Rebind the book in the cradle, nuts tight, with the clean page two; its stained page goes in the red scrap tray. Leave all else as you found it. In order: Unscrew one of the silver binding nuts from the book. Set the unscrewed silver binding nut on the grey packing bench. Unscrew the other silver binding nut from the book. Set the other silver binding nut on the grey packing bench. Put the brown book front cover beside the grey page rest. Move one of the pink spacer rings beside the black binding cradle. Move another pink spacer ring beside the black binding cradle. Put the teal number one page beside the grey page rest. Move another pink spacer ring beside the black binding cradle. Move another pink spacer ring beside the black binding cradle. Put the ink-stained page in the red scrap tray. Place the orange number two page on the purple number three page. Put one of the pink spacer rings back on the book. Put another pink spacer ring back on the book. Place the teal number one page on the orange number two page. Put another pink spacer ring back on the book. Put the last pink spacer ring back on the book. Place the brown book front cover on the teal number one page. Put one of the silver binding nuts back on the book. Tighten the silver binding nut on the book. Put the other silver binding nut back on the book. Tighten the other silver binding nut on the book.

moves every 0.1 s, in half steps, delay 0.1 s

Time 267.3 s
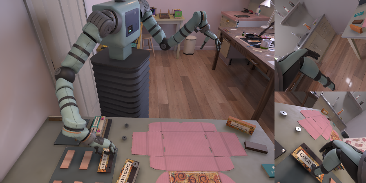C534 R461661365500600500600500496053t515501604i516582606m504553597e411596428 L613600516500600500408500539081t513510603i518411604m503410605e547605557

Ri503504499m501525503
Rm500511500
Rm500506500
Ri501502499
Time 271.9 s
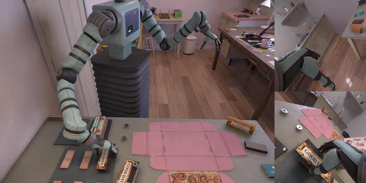C534 R461663365500600500600500496056t513504605i520574606m505573605e411597427 L613600516500600500408500539081t513510603i518411604m503410605e547605557

R492444518
R485434534
R475440558
R467456577
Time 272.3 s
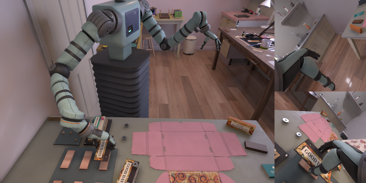C534 R458651372499600499600501496056t513504605i520574606m505573605e401590433 L613600516500600500408500539081t513510603i518411604m503410605e547605557

R462474587502498498500
R460488591
R460496591
R460500591e464492589
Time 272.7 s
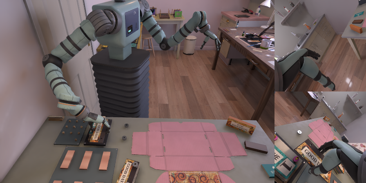C534 R450647392500600500600500496056t513504605i520574606m505573605e389586449 L613600516500600500408500539081t513510603i518411604m503410605e547605557

R462500589
R465504581
R477516554
R490526526
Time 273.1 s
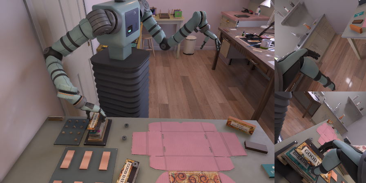C534 R443649408500600500600500496056t513504605i520574606m505573605e385585465 L613600516500600500408500539081t513510603i518411604m503410605e547605557

R498522510
R500512502
R500504500
hold
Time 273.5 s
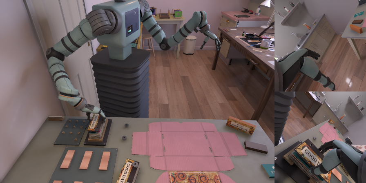C534 R443653409500600500600500497056t513504605i520574606m505573605e386586467 L613600516500600500408500539081t513510603i518411604m503410605e547605557

hold
hold
hold
hold
R502496500
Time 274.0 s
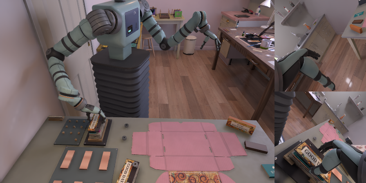C534 R443653409500600500600500497056t513504605i520574606m505573605e386587467 L613600516500600500408500539081t513510603i518411604m503410605e547605557

hold
Rt499503500m501497500
hold
hold
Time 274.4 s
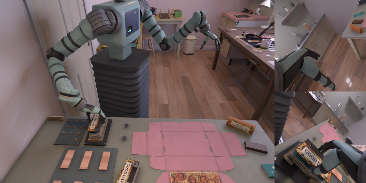C534 R443653409500600500600500497056t513504605i520574606m505573606e386587466 L613600516500600500408500539081t513510603i518411604m503410605e547605557

R502500504500500498500
R502502504
R502504502
R500504502
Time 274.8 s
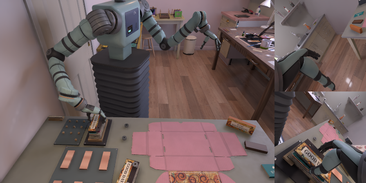C534 R443654409501600500600499497056t512504605i520574606m506573606e387587467 L613600516500600500408500539081t513510603i518411604m503410605e547605557

R500502502
R500502502
hold
hold
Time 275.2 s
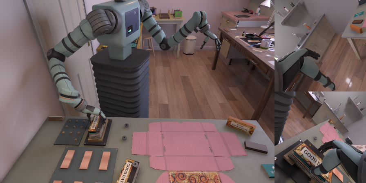C534 R443655409501600500600499497056t512504605i520574606m506573606e387588467 L613600516500600500408500539081t513510603i518411604m503410605e547605557

hold
R502498502500498500500
R502498502500496500500t501504500i500499500m499497499
R502496500
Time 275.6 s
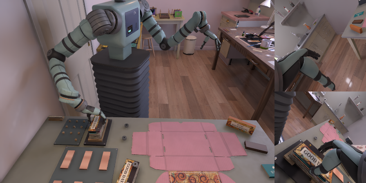C534 R444655409501600500600499498056t512504605i520574606m506573606e387588466 L613600516500600500408500539081t513510603i518411604m503410605e547605557

R502496500498498500500
R500496502498500500500
R498496504500504500500
hold
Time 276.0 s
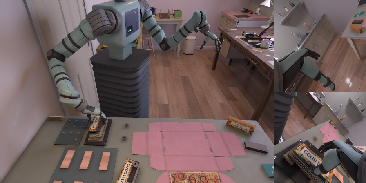C534 R444655409501600500600499498056t513505605i520573606m505572605e387588467 L613600516500600500408500539081t513510603i518411604m503410605e547605557

R500498502500504500500
hold
R500496502500502500500
R500496502500500500500
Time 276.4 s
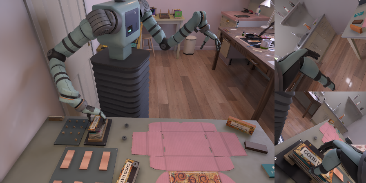C534 R443655409501600500600499496056t513505605i520573606m505572605e387588467 L613600516500600500408500539081t513510603i518411604m503410605e547605557

R502496500500496500500
hold
hold
hold
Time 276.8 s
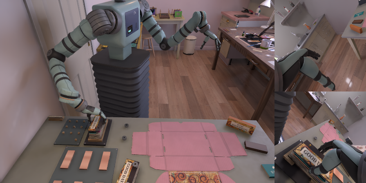C534 R444655409501600500600499497056t513505605i520573606m505572605e387588466 L613600516500600500408500539081t513510603i518411604m503410605e547605557

R500492502
R500484502
R500482502
R500484502t499503500
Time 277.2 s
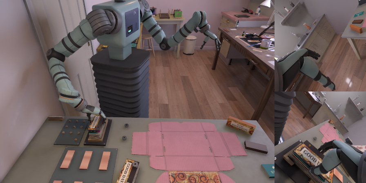C534 R444653409501600500600499497056t513505605i520573606m505572605e386587466 L613600516500600500408500539081t513510603i518411604m503410605e547605557

hold
R500498502
R500502502
R500502502
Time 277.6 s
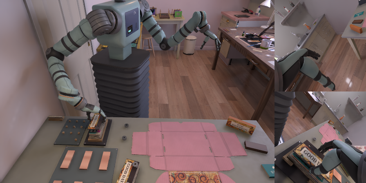C534 R444653409501600500600499497056t513504605i520573606m505572605e386586466 L613600516500600500408500539081t513510603i518411604m503410605e547605557

hold
hold
hold
R500500498512500500500
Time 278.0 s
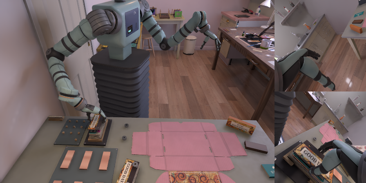C534 R443653409501600500600499497056t513504605i520573606m505572605e386587466 L613600516500600500408500539081t513510603i518411604m503410605e547605557

R500502496524502498500
R500502498518502498500
R502502500
R502502502
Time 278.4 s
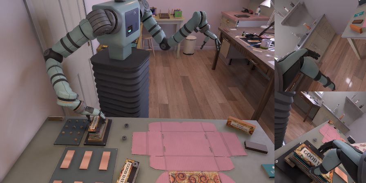C534 R443654408502599512600498496056t513504605i520573606m505572605e386586461 L613600516500600500408500539081t513510603i518411604m503410605e547605557

R500502502
hold
hold
hold
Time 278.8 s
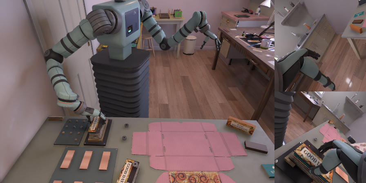C534 R443655409502599512600498496056t513504605i520573606m505572605e387586461 L613600516500600500408500539081t513510603i518411604m503410605e547605557

R500500502
R500504502
R500504502
R502504502
R502502502
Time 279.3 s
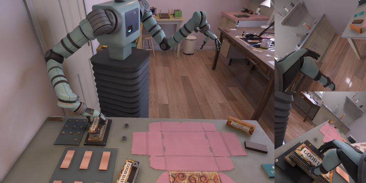C534 R443656409502599512600498496056t513504605i520573606m505572605e387587461 L613600516500600500408500539081t513510603i518411604m503410605e547605557

R500500502m500498500
Rt500501500m500499500
Rt500499500i500501500m500501500
Rt500498500i500502500m500501500
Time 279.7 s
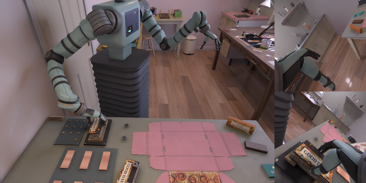C534 R443657409502599512600498496056t513504605i520573606m505573605e387588461 L613600516500600500408500539081t513510603i518411604m503410605e547605557

Rt500498500i500503500m500502500
Rt500497500i500503500m500503500
Rt500496500i500504500m500506500
hold
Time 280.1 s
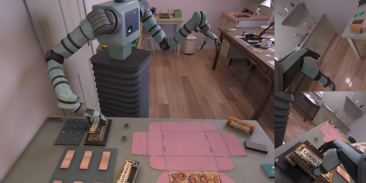C534 R443657409502599512600498496062t513501605i520576606m505575605e387587461 L613600516500600500408500539081t513510603i518411604m503410605e547605557

hold
Ri500501500
hold
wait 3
R502482502500498500500t500505500i500496500m500494500e498498502
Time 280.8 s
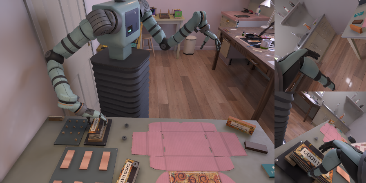C534 R443657409502599512600498496068t513499605i520579606m505579605e387587461 L613600516500600500408500539081t513510603i518411604m503410605e547605557

R506468504500494500500t500511500i500490500m500489500
R528462511498472500500t500512500i500490500m500488500
R554464517496448500500t500511500i500490500m500489500
R570478519494426500500t500504500i500496500m500495500
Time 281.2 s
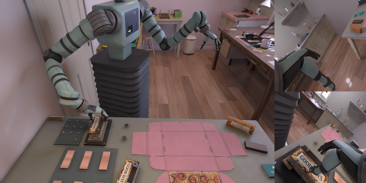C534 R449650410500599510598499517046t513510605i520569606m505567605e387585454 L612600516500600500408500539081t513510603i518411604m503410605e547605557

R580492521494414498500t500503500i500495500m500496500
R580498521494408496500t500503500i500496500
R576500523494408496500e568516405
R574510523496408496500t500506499i500497499m500497499e582526413
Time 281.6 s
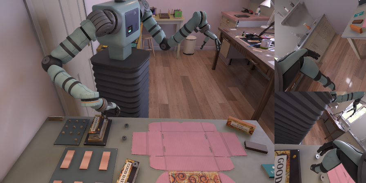C534 R466650414497600504565499576037t513514605i520564606m505564605e398587433 L613600516500600500408500539081t513510603i518411604m503410605e547605557

R572526523496412494500t500501500i500499500m501500500e593532426
R558546519496426494500t500501500e589540452
R540558513498442496500i500501500e576544479
R522550508500462498500
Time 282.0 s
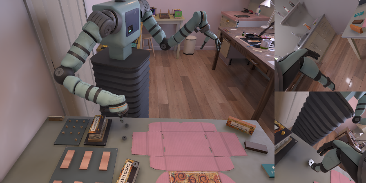C534 R479660418499600501514500599035t513515604i520563606m506563605e416595422 L613600516500600500408500539081t513510603i518411604m503410605e547605557

R508534506498480498500
R500516504
hold
R498498502500500500500
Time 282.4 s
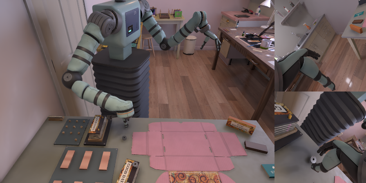C534 R480665418500600500505500600035t513515604i520563605m506563605e420598422 L613600516500600500408500539081t513510603i518411604m503410605e547605557

hold
hold
hold
hold
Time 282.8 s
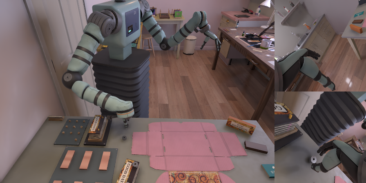C534 R481666418500600500504500600035t513515604i520563605m506563605e420599422 L613600516500600500408500539081t513510603i518411604m503410605e547605557

R496496504
hold
hold
hold
R498508502
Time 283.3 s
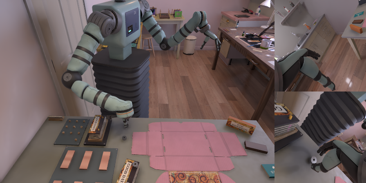C534 R480665418500600500505500600035t513515604i520563605m506563605e420598422 L613600516500600500408500539081t513510603i518411604m503410605e547605557

R498520502
R500520502
R500516502t500503500i500497500m499497500
R498508502t500509500i500492500m499492500
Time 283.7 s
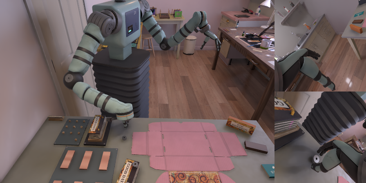C534 R480670418500600500505500600035t513515604i520563605m506563605e422601424 L613600516500600500408500539081t513510603i518411604m503410605e547605557

R498500502t500512500i500488500m500488500
R500498502t500503500i500499500m500499500
R500496502t501507498i499497499m500497499
R500490502t501510497i499496499m500496498
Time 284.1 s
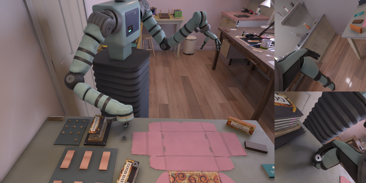C534 R480671418500600500505500600020t513523605i520556605m505556605e422601424 L613600516500600500408500539081t513510603i518411604m503410605e547605557

R498484502t501511497i499494499m500494498
R498476504
R500470504
R498478502
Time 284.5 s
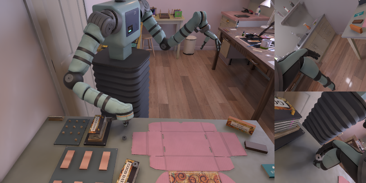C534 R480667418500600500504500600016t513526604i520554605m506555605e420599422 L613600516500600500408500539081t513510603i518411604m503410605e547605557

R498490502
hold
hold
R498482502
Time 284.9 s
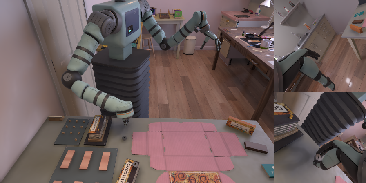C534 R480666418500600500505500600016t513526604i520554605m506555605e420598422 L613600516500600500408500539081t513510603i518411604m503410605e547605557

R498464502500496500500
R490444504500474500500
R478430504500450500500e497454462
R460436503500428500500e497450462
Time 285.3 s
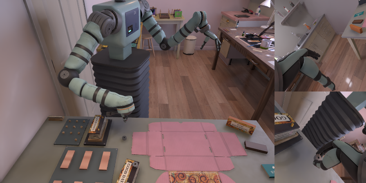C534 R478655418500600500485500599016t513526604i520554605m506555605e418591416 L613600516500600500408500539081t513510603i518411604m503410605e547605557

R446452505500414500500
R442468505500408500500
R440482505502406502500
R440492505502406502500e488484498
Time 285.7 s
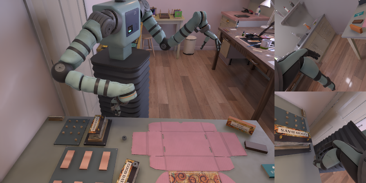C534 R466648419501600500427501568016t513526604i520554605m506555605e417581410 L613600516500600500408500539081t513510603i518411604m503410605e547605557

R440496505500408500500e476492512
R436496505500412500500e464484515
R436498507498418502500e460480517
R452508505498440502500e464494523
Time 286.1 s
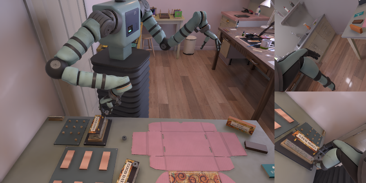C534 R452648420501600500400501508016t513526604i520554605m506555605e410578414 L613600516500600500408500539081t513510603i518411604m503410605e547605557

R470516503500464502500e478504520
R484514504500484500500e490502510
R494508502e500498500
R500502502
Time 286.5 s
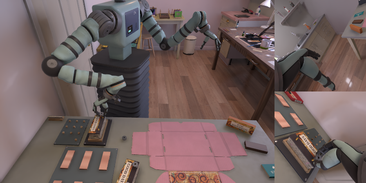C534 R448651420500600500400500491016t513526604i520554605m506555605e406578416 L613600516500600500408500539081t513510603i518411604m503410605e547605557

hold
hold
hold
R500500502t499508498
R500502500500498500500
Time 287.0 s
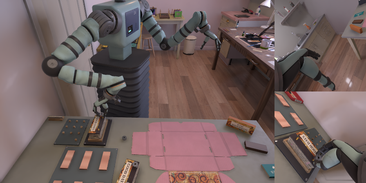C534 R448652420500600500400500492016t513526604i520554605m506555605e407579416 L613600516500600500408500539081t513510603i518411604m503410605e547605557

R500504500
R500504502
R500504502
R500504502
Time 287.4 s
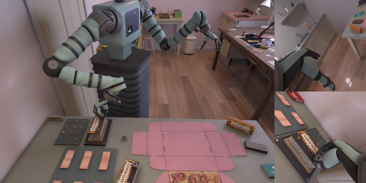C534 R448654420500600500400500491016t512526604i520554605m506555605e407580417 L613600516500600500408500539081t513510603i518411604m503410605e547605557

hold
Rt502509498i500495499m499495499
hold
hold
R498498504498520500500t501511497m500494498
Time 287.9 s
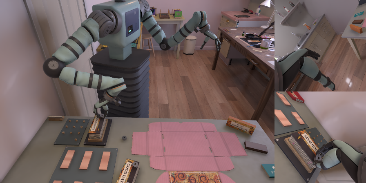C534 R448654420500600500400500491016t512526604i520553605m505555605e407580417 L613600516500600500408500539081t513510603i518411604m503410605e547605557

R498498504500544500500t501512496i499495498
R498498504500570500500t501513496i499494498m500493498e502492494
R498498502500590500500
R500498502500600500500e484494510
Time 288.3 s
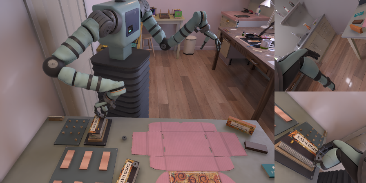C534 R448654420500600500408500539015t513526604i520553605m505554605e407578416 L613600516500600500408500539081t513510603i518411604m503410605e547605557

R500498502500602500500
R498498504500602500500e467496527
R498498504500600500500
R500498502500600498500e457504549
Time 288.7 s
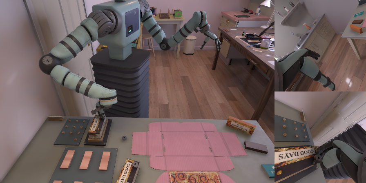C534 R448654420499600500462500593015t513526604i520553605m505554605e401577421 L613600516500600500408500539081t513510603i518411604m503410605e547605557

R500498502500602498500
R498498502500602500500
R496500502498600500500e455512577
R496498504498600500500
